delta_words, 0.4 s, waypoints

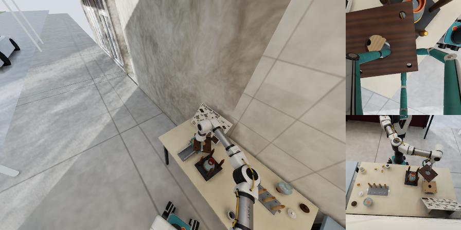R 214 915 503, 0 100 -1, -78 0 -63, 68, tips 0 -40 199, 34 21 199, -35 21 199. Base. Camera 1150, 0 71 70, 100 0 0

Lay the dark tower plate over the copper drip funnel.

R right 51 up 53 near 65 cw 28 close 15t500523495i472482492m528481492 B500500500
